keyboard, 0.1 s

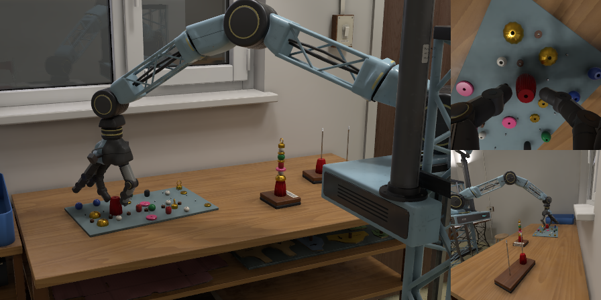R -320 567 1587, 0 100 0, -87 0 49, 40, tips 0 -33 176, 30 122 159, 0 30 178, -30 123 158. Base. Camera 629, 0 26 97, 100 0 0

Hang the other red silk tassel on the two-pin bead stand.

> x1 thumb 0 1 0 middle 0 -1 0
